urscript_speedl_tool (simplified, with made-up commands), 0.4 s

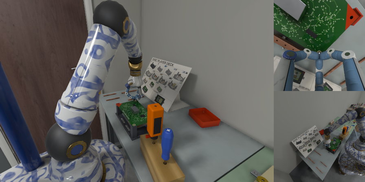R -9 357 692, 0 100 0, -56 0 83, 4, tips 0 -10 131, 8 5 131, -9 5 131. Base. Camera 437, 0 40 92, 100 0 0

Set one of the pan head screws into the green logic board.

speedl(in_tool([0.001, 0.000, 0.005, 0.00, 0.00, 0.00]), a=5)
rq_move(255)
set_thumb([0.000, 0.000, 0.000])
set_index([0.000, 0.000, 0.000])
set_middle([0.000, 0.000, 0.000])
set_base([0.000, 0.000, 0.000])
